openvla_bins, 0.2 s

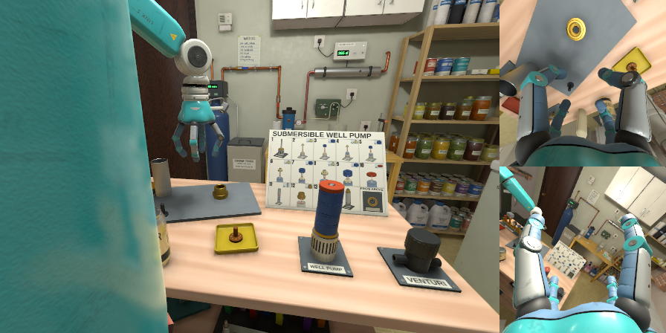R 245 -296 -31, -21 -25 94, 95 18 26, 126, tips 0 -73 123, 72 0 123, 0 72 123, -72 0 123. L -128 -36 531, -1 94 33, 100 0 4, 62, tips 0 38 123, 38 0 123, 0 -38 123, -38 0 123. Base. Head 60 19. Camera 309, 0 -95 -33

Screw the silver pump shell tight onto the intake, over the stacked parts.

128 128 128 128 128 128 255 128 128 128 128 128 128 128 128 128 128 128 128 97 125 147 127 94 116 127 128 128 128 128 128 128 128 128 128 128 128 128 128 128 128 128 128
